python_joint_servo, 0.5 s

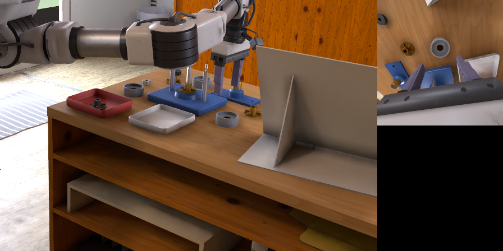R joints 48 96 -85 93 97 -95 -72, 780 -11 102, -1 1 -100, -89 -45 0, 72. Torso joints 578. Base. Camera -37 -1320 608, 44 81 -38, 89 -45 7
arm.servo_j([0.839, 1.676, -1.476, 1.618, 1.695, -1.660, -1.251])
arm.gripper.move(0.072)
torso.move(0.578)
base.move(0.000, 0.000, 0.000)

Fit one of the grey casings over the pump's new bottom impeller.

arm.servo_j([0.866, 1.620, -1.550, 1.635, 1.627, -1.586, -1.257])
